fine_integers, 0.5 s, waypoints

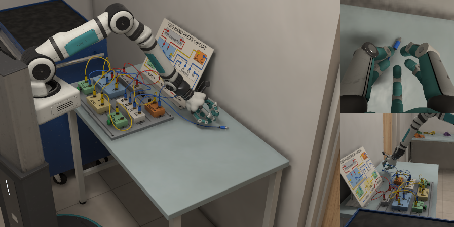R 706 -336 64, 47 -53 -71, -86 -47 -21, 29, tips 0 -23 147, 22 -7 147, 13 19 147, -13 18 147, -22 -7 147. Base. Camera -770 -1561 1346, 58 59 -55, 71 -70 0
70563,-33602,6420,22884,-14903,10873,2944,0,-2259,14668,2165,-718,14657,1336,1861,14674,-1347,1823,14674,-2175,-702,14678,0,0,0

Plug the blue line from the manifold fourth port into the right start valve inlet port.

72933,-36330,2154,23969,-13776,11279,2942,0,-2264,14666,2154,-720,14660,1339,1870,14672,-1331,1883,14670,-2205,-699,14679,10,-18,-4
